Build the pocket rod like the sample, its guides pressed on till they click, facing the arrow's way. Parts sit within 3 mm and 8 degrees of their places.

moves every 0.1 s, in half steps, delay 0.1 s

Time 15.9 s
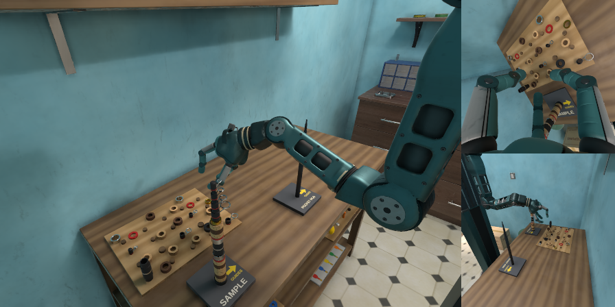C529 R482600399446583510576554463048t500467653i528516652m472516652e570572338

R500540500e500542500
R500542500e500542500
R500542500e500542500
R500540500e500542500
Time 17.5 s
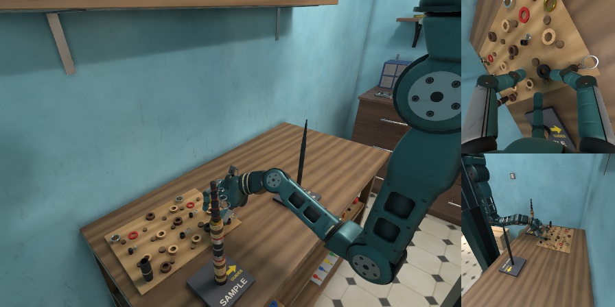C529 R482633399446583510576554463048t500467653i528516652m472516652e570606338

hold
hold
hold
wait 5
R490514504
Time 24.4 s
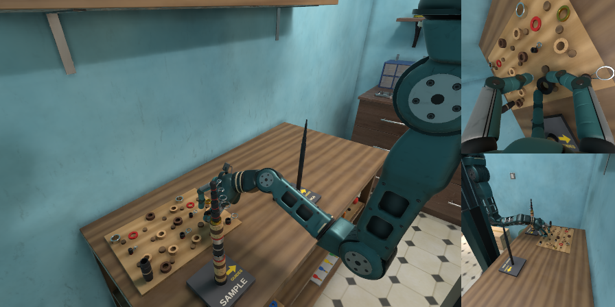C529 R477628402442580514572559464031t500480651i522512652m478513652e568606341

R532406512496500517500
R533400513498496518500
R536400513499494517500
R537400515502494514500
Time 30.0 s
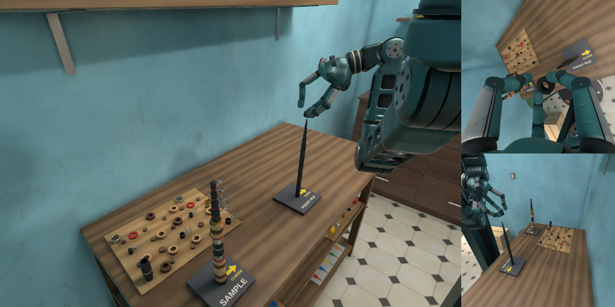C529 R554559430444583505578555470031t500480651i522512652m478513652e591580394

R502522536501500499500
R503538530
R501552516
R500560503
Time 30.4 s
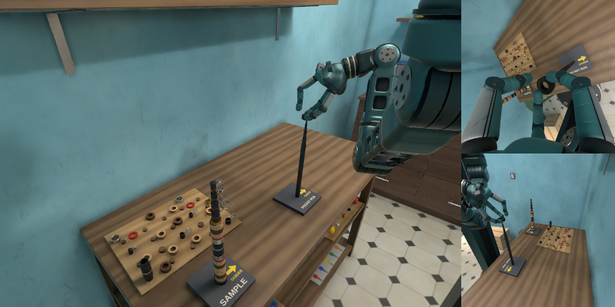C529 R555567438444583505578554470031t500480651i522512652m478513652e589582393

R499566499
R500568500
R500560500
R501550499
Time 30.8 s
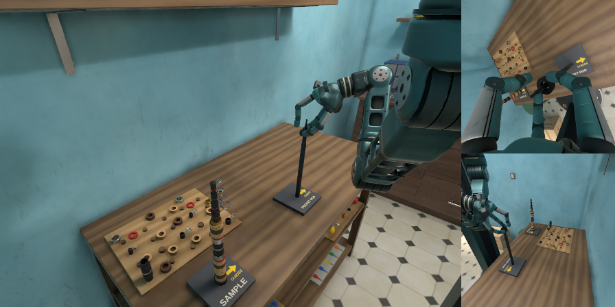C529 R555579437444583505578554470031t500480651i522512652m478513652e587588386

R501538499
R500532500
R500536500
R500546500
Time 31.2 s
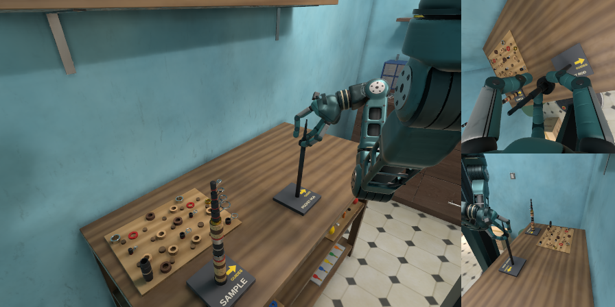C529 R555588437444583506578554470031t500480651i522512652m478513652e586592381

R500560500497500500500
R500574500496500498500
R500588500494500500500
R500596500494500500500
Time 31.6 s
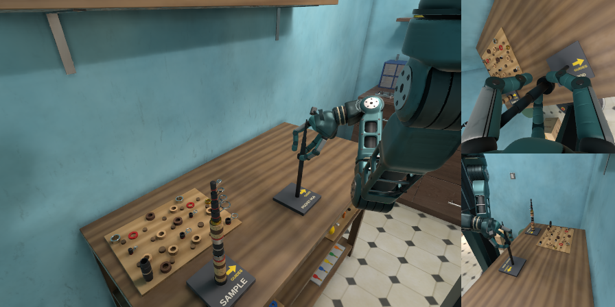C529 R555605438444583503578553469031t500480651i522512652m478513652e584596374

R500600500496500498500
R500598500
R500594500
R500588500
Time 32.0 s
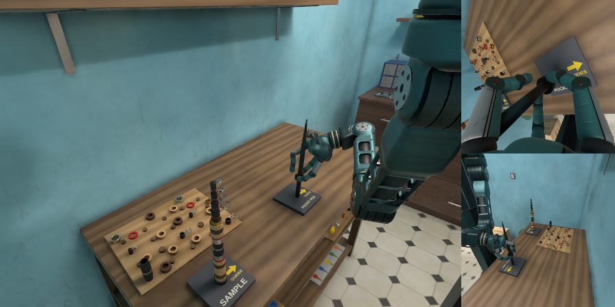C529 R555624438445583501579553468031t500480651i522512652m478513652e582598370

R501576499
R500562497t500502500i493496498m506497498
R500544497
R500528497
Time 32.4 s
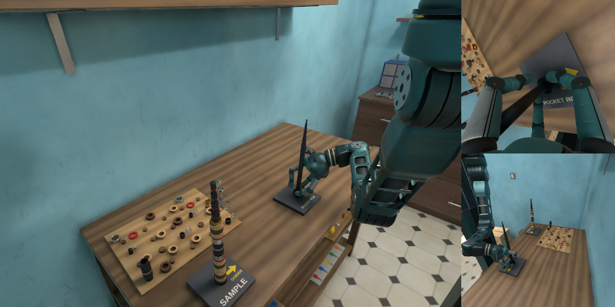C529 R555639438445583501579553468028t500481651i521512652m481511652e582599368

R500514500i493496497
hold
R500508500
hold
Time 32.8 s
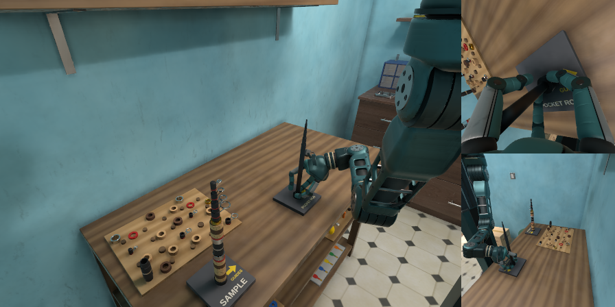C529 R555641438445583501579553468027t500481651i522513653m481511651e582599368

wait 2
Rt500499500
R500506500t500497500i495497498m501499500
Rt500491501i500500499m496502501
R500504500t500489502i504502500m492504502
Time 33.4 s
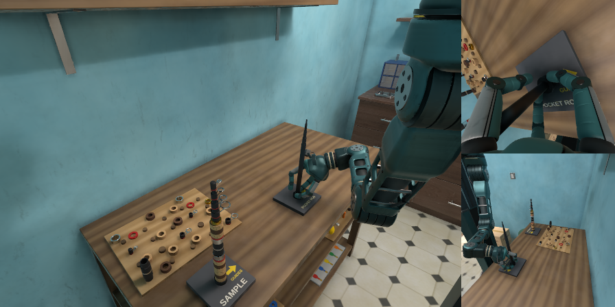C529 R555641438445583501579553468029t500480651i522513653m481511651e582599368

R504494502t500491501i505503500m491505502
R512484505i505503500m491505502
R522468512t500498500i505503501
R530456519i501501500m499500500
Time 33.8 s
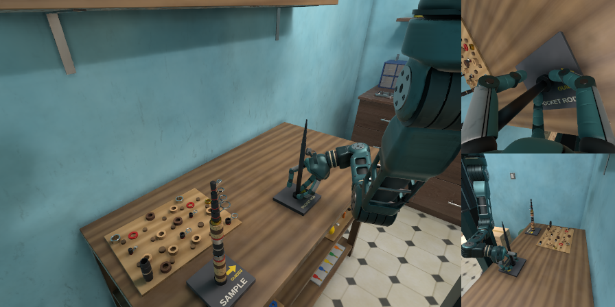C529 R557639438445584501579552468046t500469652i527515652m473516652e582599369

R537452520
R541454522504504499500
R542456516513508494500
R542456508520514490500
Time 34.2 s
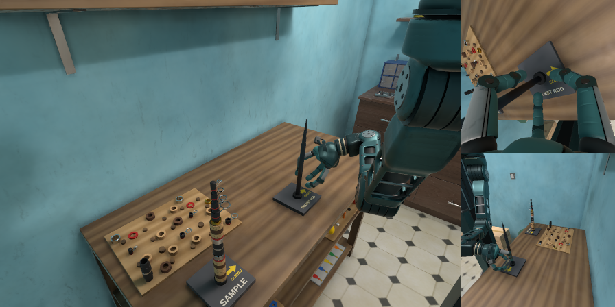C529 R565629443446584505579552467047t500469652i528516652m472516652e586596373

R540460491523518487500
R534466475523522487500
R526472460519528488500
R518476449515532489500
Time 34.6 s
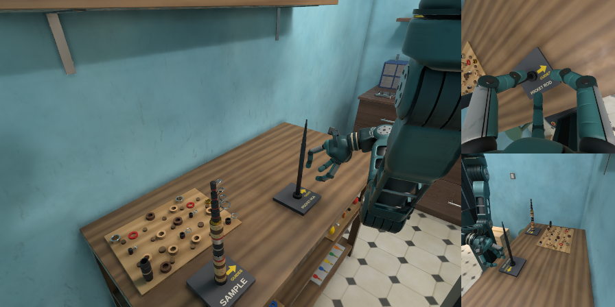C529 R573621441456586526578551464047t500469652i528516652m472516652e586600365

R509480441512532492500
R501484432509534495500
R489490422501536499500
R475494415497534503500
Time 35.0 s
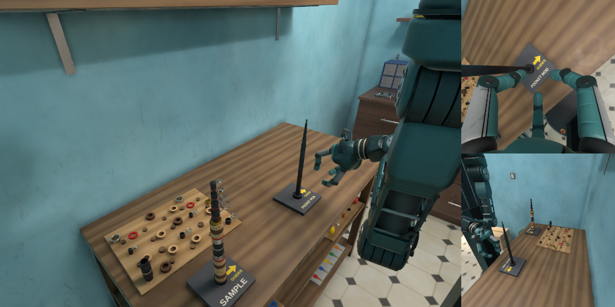C529 R575617425471585543568550446047t500469652i528516652m472516652e574606339

R456500416495528507500
R440504422492520510500
R424508434490510509500
R412510450490498509500
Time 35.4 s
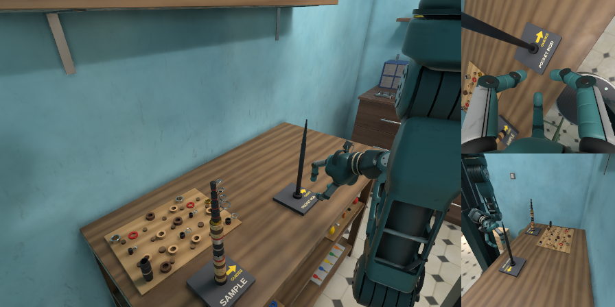C529 R565617410474586544556551434047t500469652i528516652m472516652e564604321

R405512470491488508500
R400514485491482508500
R397516496494480508500
R396516507498480507500
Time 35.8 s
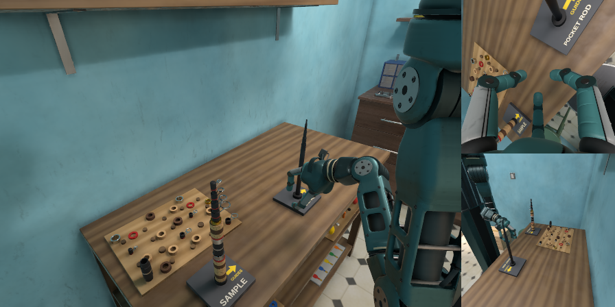C529 R544620403466587535559549436047t500469652i528516652m472516652e569602310

R396518516500484508500
R395518521501486510500
R398520527501490510500
R399520532500494508500
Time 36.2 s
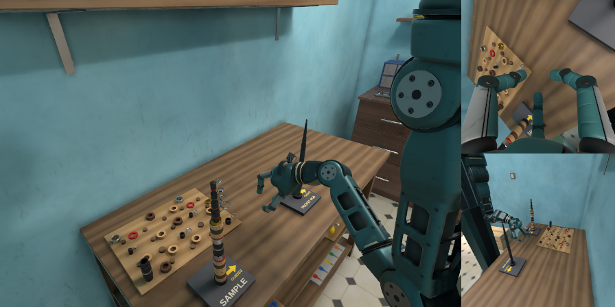C529 R521623406457585530563552443047t500469652i528516652m472516652e578604318

R401520533500496508500
R402522534500498508500
R406526533500500508500
R411526532500498506500
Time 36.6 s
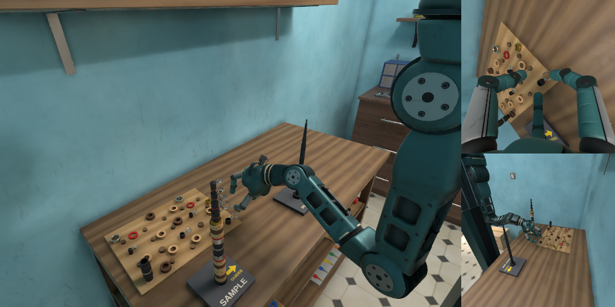C529 R500628413452583529562556444047t500469652i528516652m472516652e575606332

R424524526497496503500
R437520519497496500500
R451518512496496498500
R466514507497496497500
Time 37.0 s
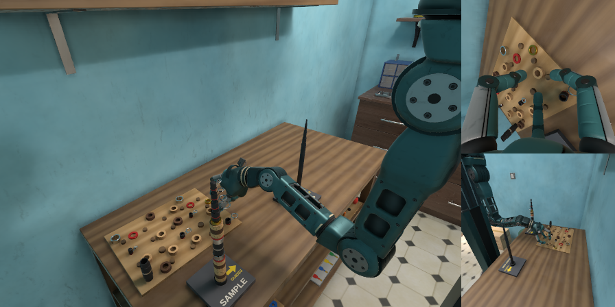C529 R484633418450583526562555445047t500469652i528516652m472516652e567606342

R480508502
hold
hold
hold
hold
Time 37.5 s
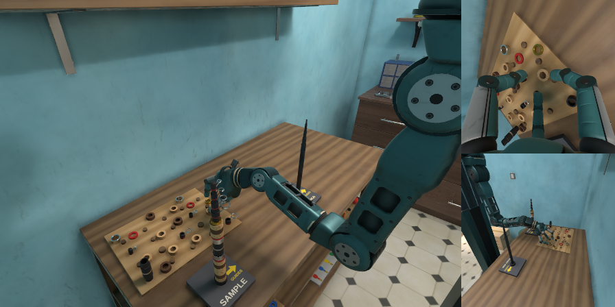C529 R480635418451583524564554445047t500469652i528516652m472516652e564605345

R494512505499500501500
R487524509t500504499i494497498m506496498
R481528512t500501500i499499500m501499500
R481528509t500506499i493496498m508496498
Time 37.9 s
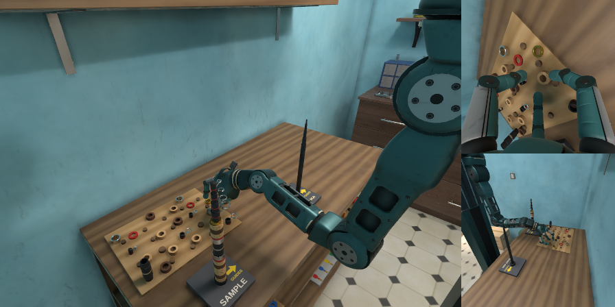C529 R478638419450583524564554445042t500471652i525515651m475514652e563605347

R484524506t500499501i502501501m498501501
R488518505
hold
hold
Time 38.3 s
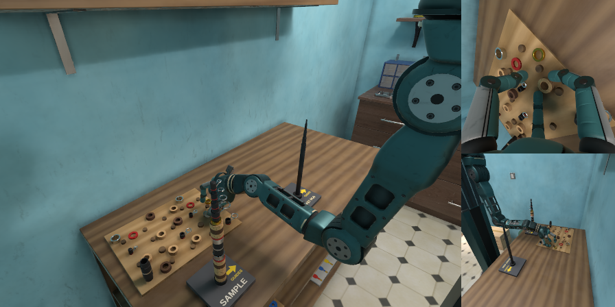C529 R475643421450583524564554445042t500470653i525514652m474515652e560604349

Rt500499500
hold
R500502500t500504500i499499501m502499500
R500504500t500510500i494496501m507496500
R500506500t500507500i496498501m505497500
R500506500t500504498i495497498m506496498
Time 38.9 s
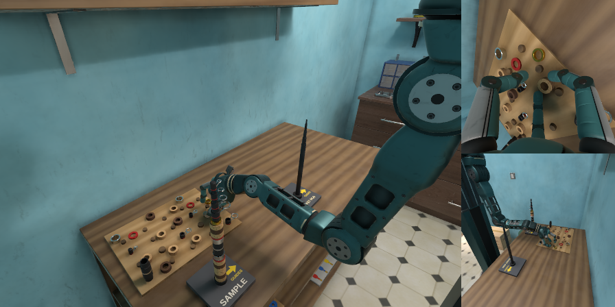C529 R475643421450583524563554445033t500476653i522513652m477513653e560604349

R500506500t500504498i494496497m508495497
Rt500505498i493496497m509495497
hold
R500496500
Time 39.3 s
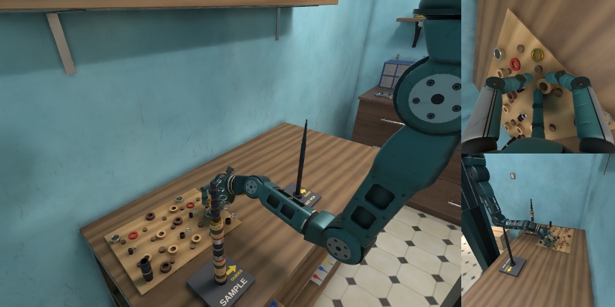C529 R475643421450583524563554445027t500481651i520511651m479512652e560604349

R500488500
R499478501
R499472501m507496497
R500472500
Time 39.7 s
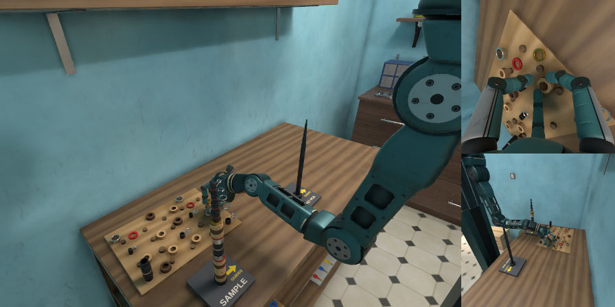C529 R475641421450583524564554445026t500483650i520512652m480512652e560604349

R500476500
R500486500
hold
hold
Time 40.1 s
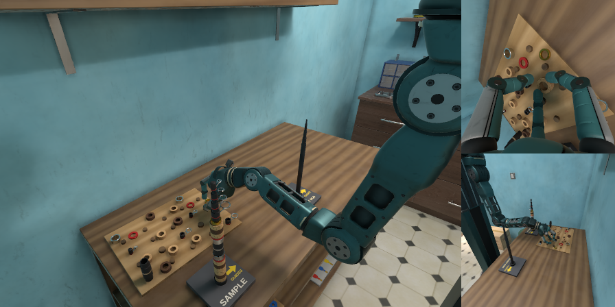C529 R475636421450583524564554445026t500483650i520512652m480512652e560604349

hold
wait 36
R506482503
R515462508500498500500
R525448515
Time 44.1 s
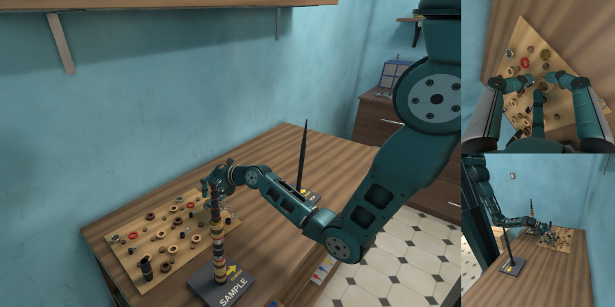C529 R476634421450583524564554445026t500483650i520512652m480512652e560604349

R531438523500496500500
R541428530500492500500
R551422535501490499500
R559420536501490499500
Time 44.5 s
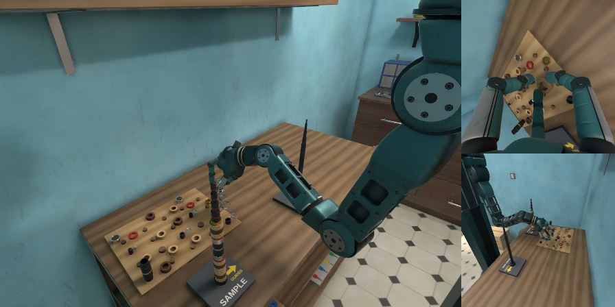C529 R484620427449583522566554448026t500483650i520512652m480512652e560604353

R563420534500490500500
R566420532500490500500
R566422529500490497500
R569424526500488497500
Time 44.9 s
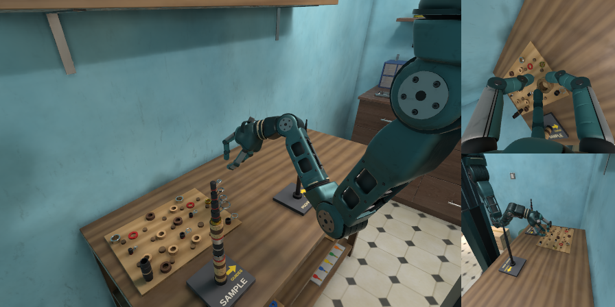C529 R498602434448583519570555453026t500483650i520512652m480512652e561601362

R572426524500488500500
R577426520500490500500
R577428517500490497500
R579430513500488497500
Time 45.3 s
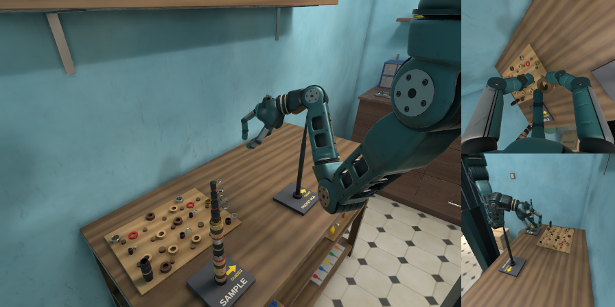C529 R516584439447583515574554460026t500483650i520512652m480512652e566594379

R582432510500488500500
R583434506500490500500
R585436502500490500500
R582442499500490500500
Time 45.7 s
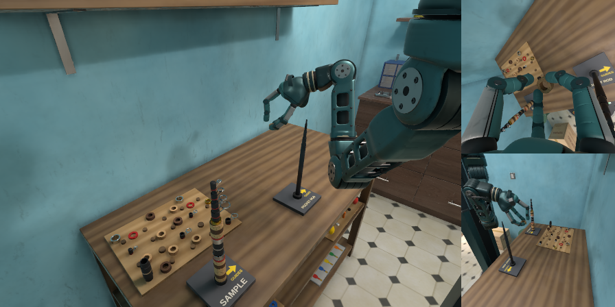C529 R534569440446583511577554467026t500483650i520512652m480512652e576586391

R577452496499490499500
R567462494
R557472492500496500500
R544486492
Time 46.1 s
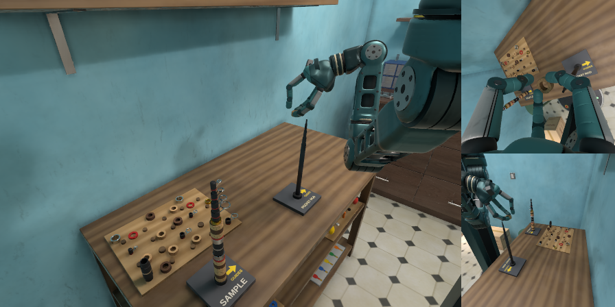C529 R548561439446584508579554471026t500483650i520512652m480512652e585580396

R532498493
R520512495
R511522498
R504536499
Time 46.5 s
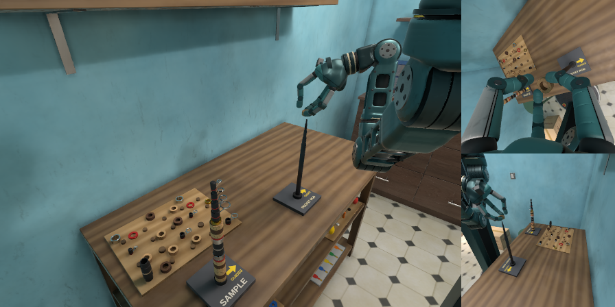C529 R555562437446583508579554471026t500483650i520512652m480512652e590579396

R500550500
R499562499
R499566499
R500562500
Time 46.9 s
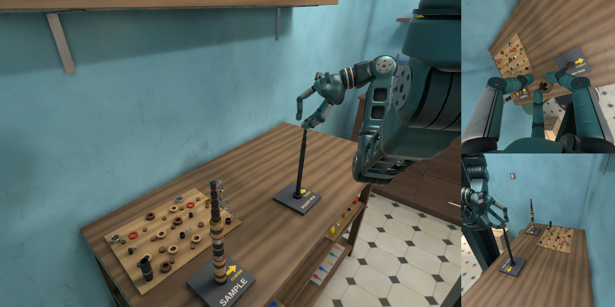C529 R555573437445583508579554471026t500483650i520512652m480512652e589585390

R500554500
R500544500
R500538500
R500534500496500498500
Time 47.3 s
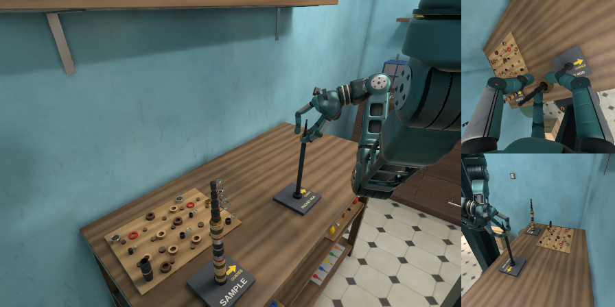C529 R555584437446583508579554471026t500483650i520512652m480512652e586591383

R499534501493500498500
R500544503494500500500
R501556501496500501500
R500562500497500500500
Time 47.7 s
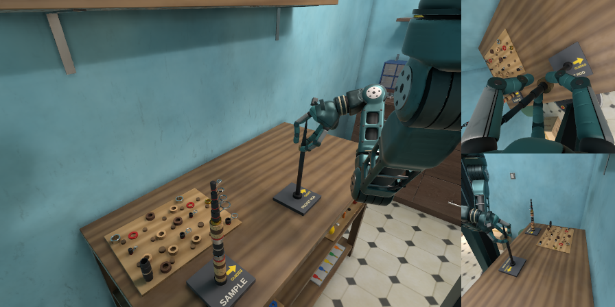C529 R555593438446584504579553469026t500483650i520512652m480512652e585593379

R500566500496500498500
R500568500494500500500
R499570501494500500500
R501574501
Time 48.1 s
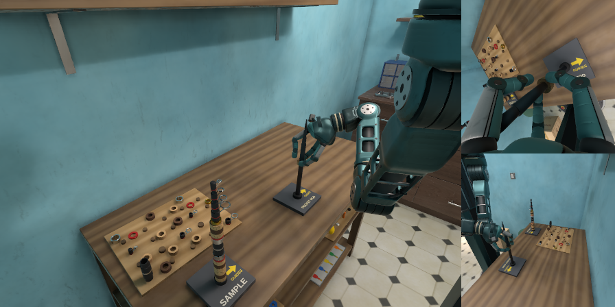C529 R555610438446584501579551467026t500483650i520512652m480512652e583597373

R500580500
R501584499i494496498m505497498
R500584497
R499574499
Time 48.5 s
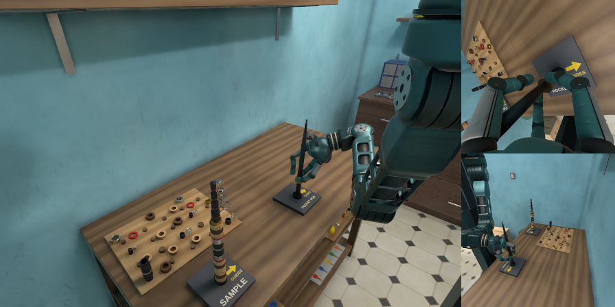C529 R555628438446584500579551467023t500483650i519511652m482510651e582599369

R499562499
R501546499
R501530499
R501514499
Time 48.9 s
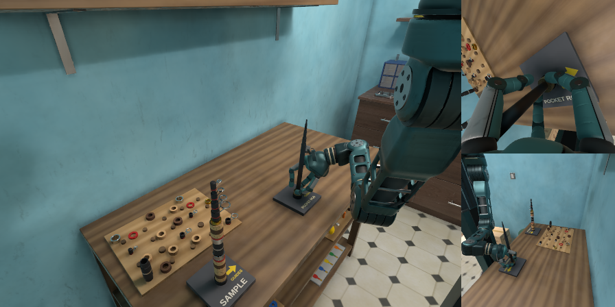C529 R555638438446584500579551467023t500483650i520511652m483510651e581599368

R500510500499502499500
hold
hold
hold
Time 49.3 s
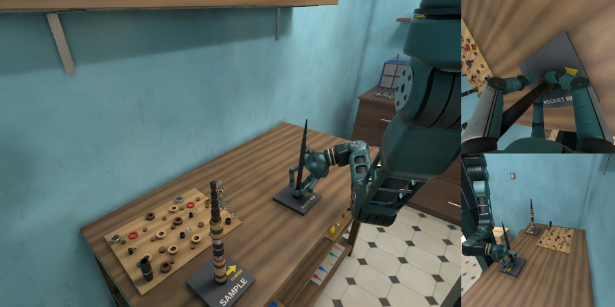C529 R555638438446584500579551467023t500483650i520512652m483510650e581599368

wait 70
R500508500t500499500i494497497m503498499
R500506500t500494501i499499499m498501501
R500506500500500500500t500489502i504503500m493504502
R500504500t500489502i506503501m491505502
R506494503i506503500m490506502
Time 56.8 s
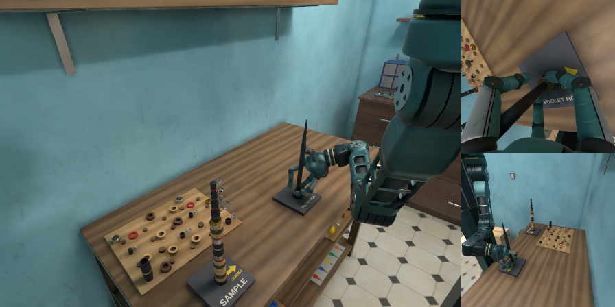C529 R555639437446584500579551466033t500475652i522513652m480512651e581599368

R512478505i504502500m494503501
R524464508m498501500
R535458512t500499500i500500501
R542454516
